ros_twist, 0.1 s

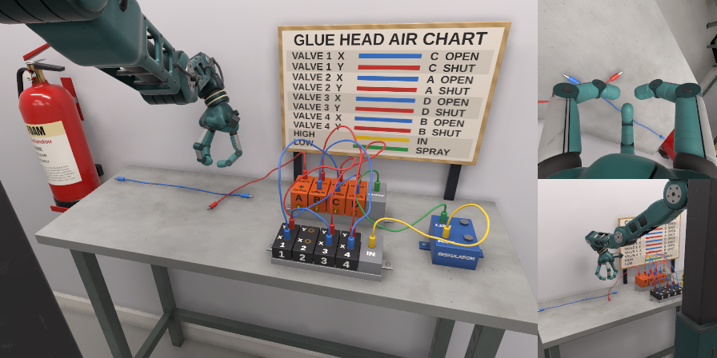R 521 137 118, -44 8 -89, -29 93 23, 24, tips 0 -20 136, 17 10 136, -17 10 136. Base. Camera -189 -326 534, 80 35 -48, 37 -93 -5

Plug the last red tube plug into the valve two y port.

twist: {linear: {x: 0.002, y: 0.004, z: -0.090}, angular: {x: 0.00, y: 0.00, z: 0.00}}
gripper: {position: 0.024}
thumb: {thumb_x: 0.000, thumb_y: 0.000, thumb_z: 0.000}
index: {index_x: 0.000, index_y: 0.000, index_z: 0.000}
middle: {middle_x: 0.000, middle_y: 0.000, middle_z: 0.000}
cmd_vel: {linear: {x: 0.000, y: 0.000}, angular: {z: 0.00}}
